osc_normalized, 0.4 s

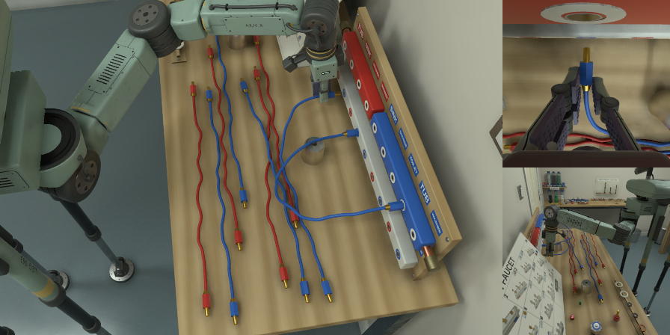R 804 180 63, 16 1 -99, 0 -100 -1, 14. Base. Camera 516 -519 935, 8 51 -86, 99 -16 0

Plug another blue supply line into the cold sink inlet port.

[0.040, 0.001, -0.003, 0.000, 0.000, 0.000, 1.00, 0.000, 0.000, 0.000]
